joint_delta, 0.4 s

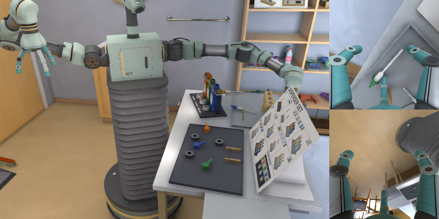R joints 168 73 -126 113 -130 165 57, 278 -417 1176, 0 0 -100, 0 100 0, 142, tips 0 -82 147, 71 41 147, -71 41 147. L joints 93 78 -114 52 -102 88 -103, 371 721 827, 0 0 -100, 65 -76 0, 110, tips 0 63 147, 55 -32 146, -54 -31 147. Torso joints 316. Base. Camera 1427 -114 1537, -87 17 -47, 20 98 -2

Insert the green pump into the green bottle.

R501500499500500500500500t500500500 L537487497456473552452499t500500501i500500501m500500500 B500500500
